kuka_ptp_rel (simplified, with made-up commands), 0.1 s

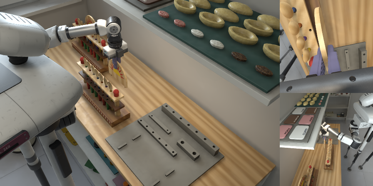R joints -73 107 73 114 67 98 57, 647 88 292, 1 -1 -100, 98 -20 1, 8. Torso joints 676. Base. Camera -81 -675 1101, 55 47 -69, 65 -76 0

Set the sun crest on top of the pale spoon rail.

PTP_REL {A1 -2.32, A2 -0.55, A3 -0.58, A4 -0.64, A5 0.34, A6 0.99, A7 2.81}
GRIP(0.5)
